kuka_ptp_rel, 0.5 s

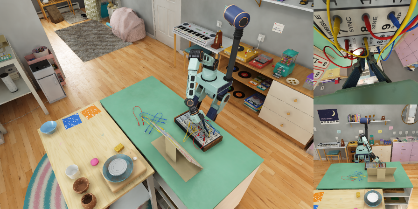R joints -14 47 15 100 55 36 58, 459 403 89, -11 66 -75, -99 -16 0, 7. Torso joints 346. Base. Camera 1296 1012 1342, -40 -61 -68, -81 59 -6

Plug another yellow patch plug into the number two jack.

PTP_REL {A1 -15.89, A2 -3.55, A3 -13.04, A4 -4.00, A5 -13.27, A6 1.36, A7 21.17}
GRIP(0.0)
